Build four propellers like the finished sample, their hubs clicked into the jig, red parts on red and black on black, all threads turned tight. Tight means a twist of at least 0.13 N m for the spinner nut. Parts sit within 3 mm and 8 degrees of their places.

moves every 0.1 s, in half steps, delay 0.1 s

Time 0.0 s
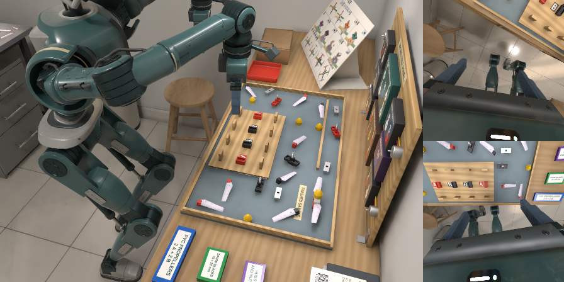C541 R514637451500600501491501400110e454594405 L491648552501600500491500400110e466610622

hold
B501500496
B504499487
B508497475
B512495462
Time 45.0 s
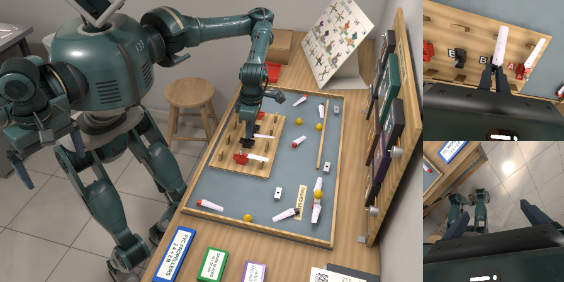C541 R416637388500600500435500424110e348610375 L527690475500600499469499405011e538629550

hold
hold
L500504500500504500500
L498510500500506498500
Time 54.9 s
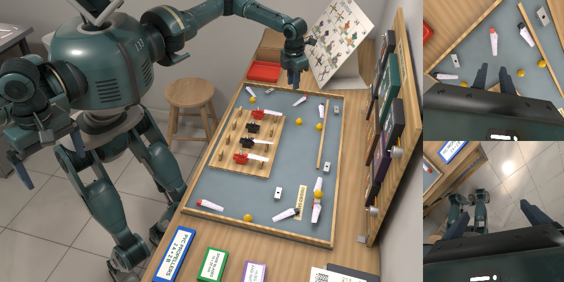C541 R416637388500600500435500424110e347610375 L571682536510599503536499407026e512622586

L566542547506462494500
L536540525502480496500
L515530509
L504516504
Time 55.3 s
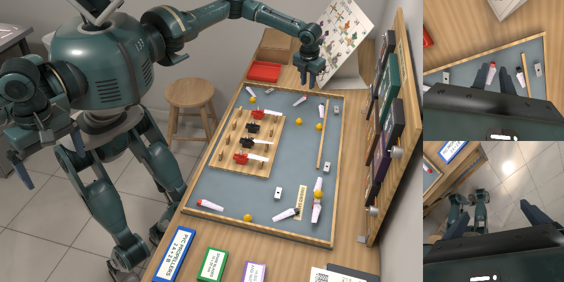C541 R416637388500600500435500424110e347610375 L588691548513599511566500425026e518624582

hold
L500500500502500500500
hold
hold
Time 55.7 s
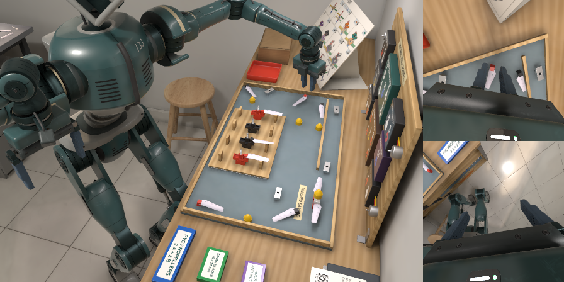C541 R416637388500600500435500424110e347610375 L588693549513598512566500425026e518624581

L500518500
L500536500
L500546500
L500540500498502498500
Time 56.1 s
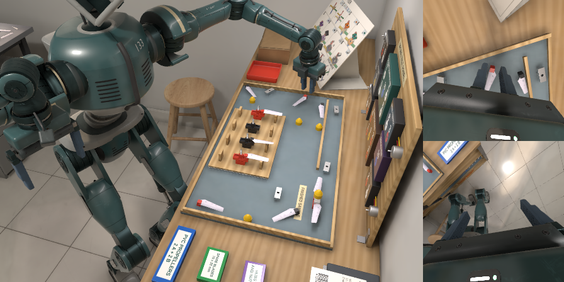C541 R416637388500600500435500424110e347610375 L589697549513598512566500425026e519624581

L500524498
L498508500500500500500
hold
hold
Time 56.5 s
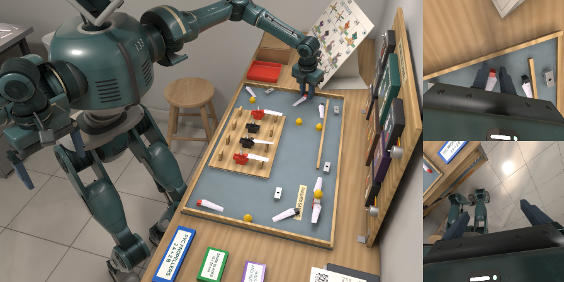C541 R416637388500600500435500424110e347610375 L588703549514598511566499425026e519624580

hold
L500500500500500500474
hold
hold
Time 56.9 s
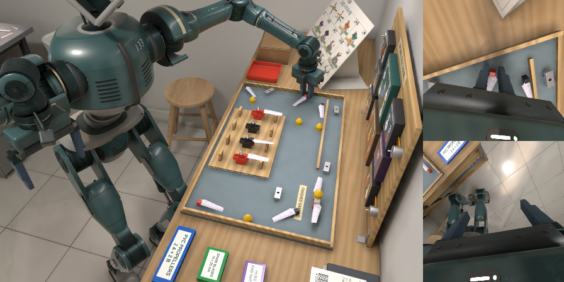C541 R416637388500600500435500424110e347610375 L588702549514598511566500425016e519624580

hold
hold
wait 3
L498482498
L492464495500506500500
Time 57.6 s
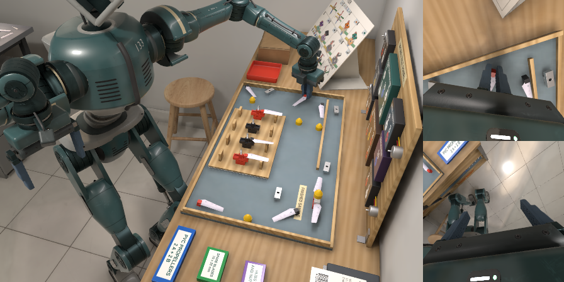C541 R416637388500600500435500424110e347610375 L588702549514598511566500425011e519625580

L466448477498522502500
L439444459496538506500e466494531
L415448442495552508500e464498533
L403458435495560510500
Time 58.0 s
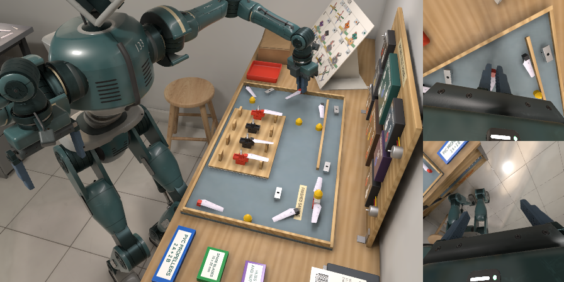C541 R416637388500600500435500424110e347610375 L582693544514599508554500416011e515623584

L396468430495564510500
L392476430497564512500
L392480430499564512500
L392484432501562512500
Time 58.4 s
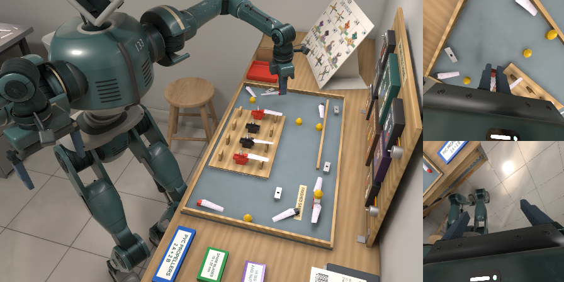C541 R416637388500600500435500424110e347610375 L558685528508600500508499400011e509622588

L401492437501556512500
L416504446501544510500
L443520462500528506500
L466534479500512504500
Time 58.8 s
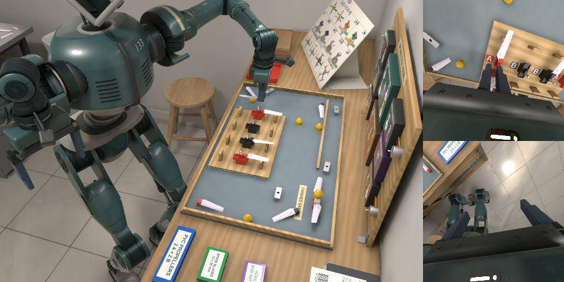C541 R416637388500600500435500424110e347610375 L541684517502600499474500403011e510622587

L485538491
L496532496
L500520500
hold
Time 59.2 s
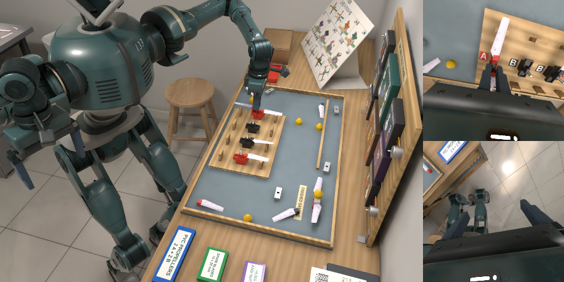C541 R416637388500600500435500424110e347610375 L536691514500600499469500405011e513622585

hold
hold
L502504500
L502510502500498500500
L500514502
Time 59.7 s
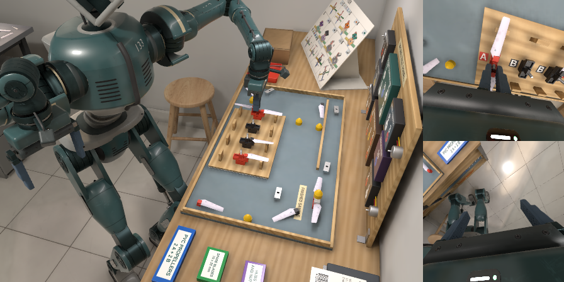C541 R416637388500600500435500424110e347610375 L536692515500600499469500405011e513622585

L500514500
L500510500
L498504502
L498500500
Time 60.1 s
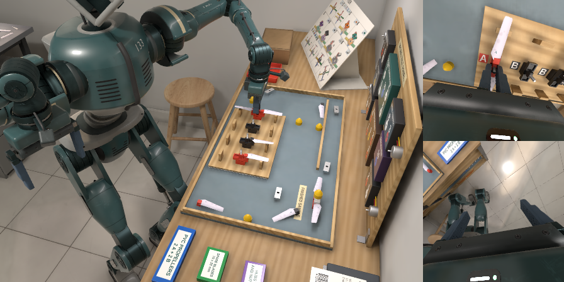C541 R416637388500600500435500424110e347610375 L536694515500600500470500405011e513622585

L498500498
L500502496500500502500
L502502498
L504504500
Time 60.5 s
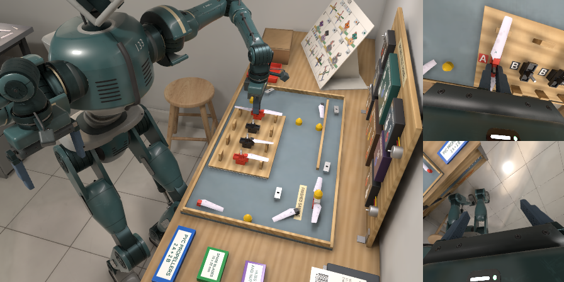C541 R416637388500600500435500424110e347610375 L536695515500600500470500405011e514622585

L502504502
hold
L502504502
hold
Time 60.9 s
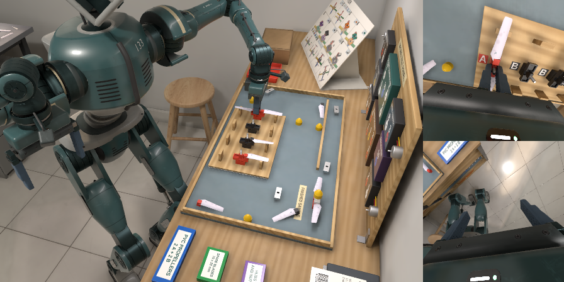C541 R416637388500600500435500424110e347610375 L536695515499600499470499405011e514622585

hold
L502504502500500500510
L502504502500500500509
hold
hold
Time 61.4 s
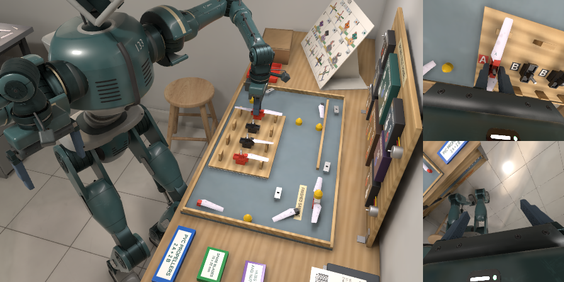C541 R416637388500600500435500424110e347610375 L537695515499600499470499405020e514622585

L500490502
L500472502e495506508
L502456496
L503446484
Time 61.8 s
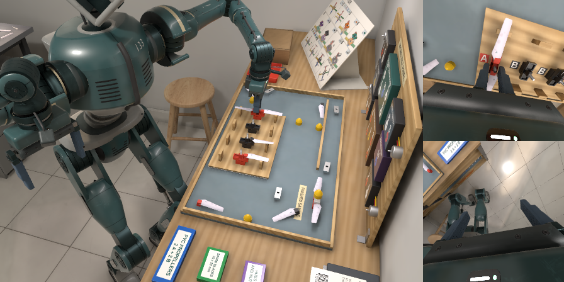C541 R416637388500600500435500424110e347610375 L537692515499600499470499405020e513623585

L507452457500496498500
L514468421500490496500
L522484390500484494506
L525494376500478494500
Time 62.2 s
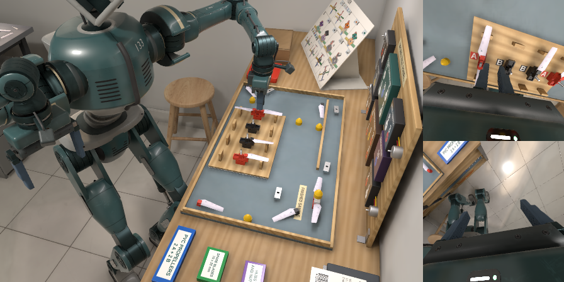C541 R416637389500600500435500424110e347610375 L539683503501600499474499403022e519624580

L524500372500476494500
L524504370499476492500e569510374
L524508370499476492500e554508373
L524508370499476492500e542504368
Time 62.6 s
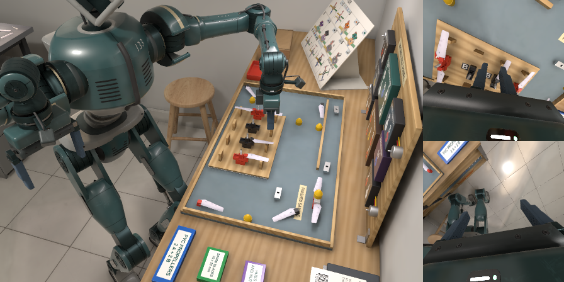C541 R416637388500600500435500424110e347610375 L544683476506600500491500400026e536627555

L524508372499478492500
L524506372499478492500
L524506372499476492500
L526508372499476492500
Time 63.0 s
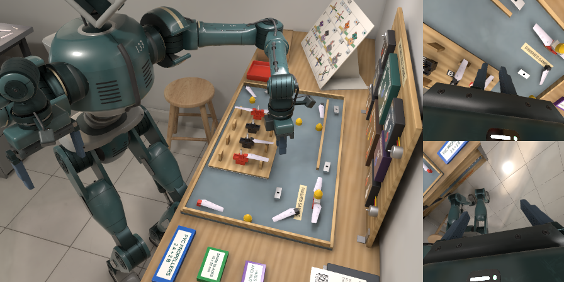C541 R416637388500600500435500424110e348611375 L548685449511599502508501400026e543628528

L526512372499476492500
L524514372499476492500
L523518382499480492500e454500369
L520524400500486494500
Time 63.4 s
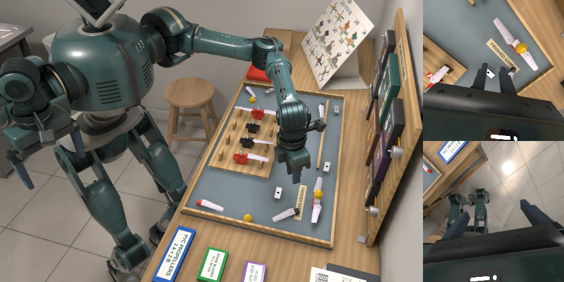C541 R416637388500600500435500424110e348611375 L553687422515599504526500403026e539630499

L517528429500492496500
L511532459
L509524483
hold
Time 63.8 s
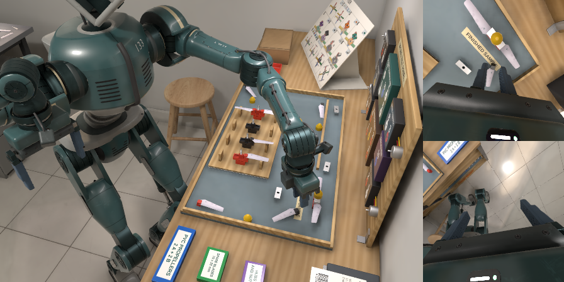C541 R416638388500600500435500424110e347610375 L555693409516598506531501405026e529632480

hold
hold
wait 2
L502500500
hold
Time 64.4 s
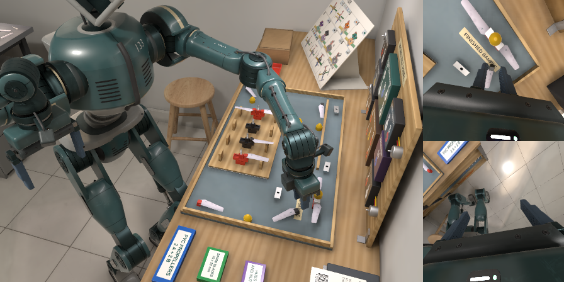C541 R416637388500600500435500424110e347610375 L556693409517598505531500405026e529632479

hold
hold
L500518502
L500538502498500500500
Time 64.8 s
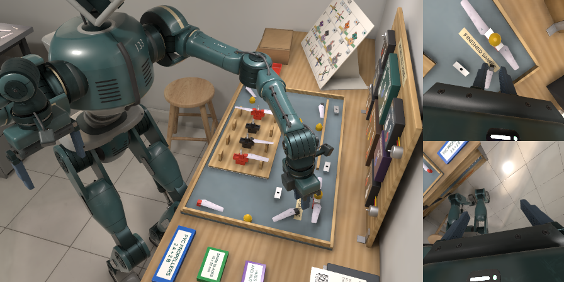C541 R416637388500600500435500424110e347610375 L556693409517598505531500405026e529632479

L500546502
L500540502
L500524500
hold
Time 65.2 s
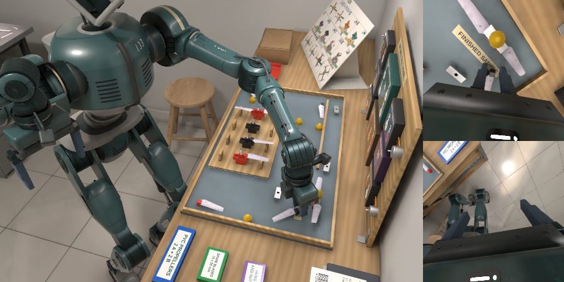C541 R416637388500600500435500424110e347610375 L556702410517598505531499405026e528637480

hold
L500500500500500500474
hold
hold
hold
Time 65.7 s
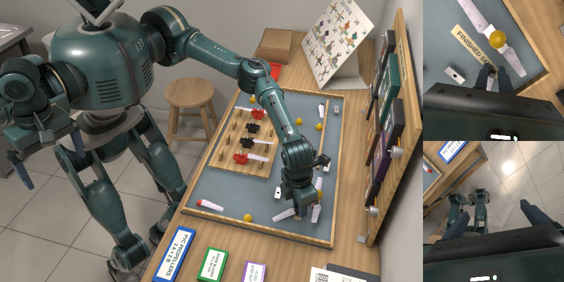C541 R416637388500600500435500424110e347610375 L556702410517598505531499405016e528637479

hold
hold
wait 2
L498478504
L493458515500504500500
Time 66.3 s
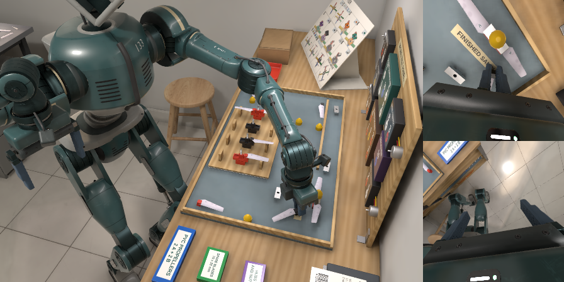C541 R416637388500600500435500424110e347610375 L556702410517598505531499405011e528637479

L481448542498512502500
L467450569498520506500e553472590
L455454594499526508500e553474614
L444462611501532510500e544482623
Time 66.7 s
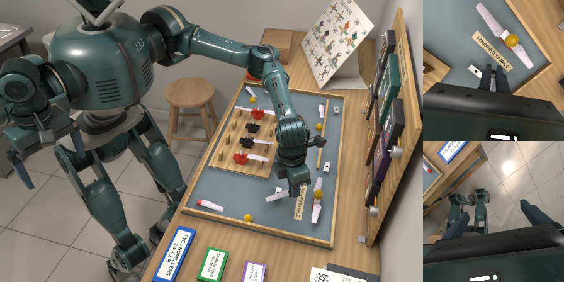C541 R416637388500600500435500424110e347610375 L551692420516599501521498402011e535633491

L439470623501534512500e534486630
L440476627501536512500
L438480629503536512500
L438482629503536512500
